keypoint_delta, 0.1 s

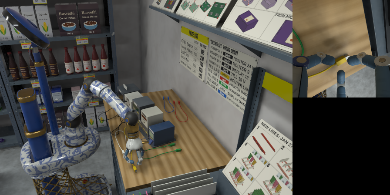R -64 897 949, 10 95 -30, -57 -19 -80, 30, tips 0 -23 132, 19 12 132, -20 11 133. Base. Camera 1790, -1 46 89, 100 2 0

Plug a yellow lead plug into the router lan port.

R511496493473504514486505516t500500500i500500500m500500500 B500500500
